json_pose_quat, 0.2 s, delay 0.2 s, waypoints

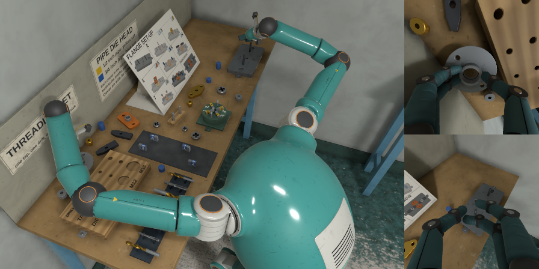R 538 -536 203, 64 -43 -64, -55 -84 2, 3, tips 0 -17 146, 12 15 146, -12 -9 133. L 624 338 71, 0 1 -100, -98 17 0, 34, tips 0 25 145, 12 -25 146, -12 -26 146. Base. Camera -173 567 980, 45 -50 -74, -74 -67 0
{"right": {"position": [0.538, -0.536, 0.203], "rotation": [0.130, 0.869, -0.255, 0.404], "gripper": 0.003, "thumb": [0.000, -0.017, 0.146], "index": [0.012, 0.015, 0.146], "middle": [-0.012, -0.009, 0.133]}, "left": {"position": [0.624, 0.338, 0.071], "rotation": [0.004, -0.643, 0.766, 0.004], "gripper": 0.034, "thumb": [0.000, 0.025, 0.145], "index": [0.012, -0.025, 0.146], "middle": [-0.012, -0.026, 0.146]}, "base": [0.000, 0.000, 0.000]}

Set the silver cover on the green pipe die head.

{"right": {"rotation": [0.126, 0.870, -0.254, 0.403], "middle": [-0.012, -0.008, 0.133]}, "left": {"position": [0.596, 0.270, 0.134], "rotation": [0.004, -0.639, 0.769, 0.004], "gripper": 0.020, "thumb": [0.000, 0.001, 0.136], "index": [0.012, -0.006, 0.140], "middle": [-0.012, -0.006, 0.140]}, "base": [-0.001, 0.000, 0.000]}
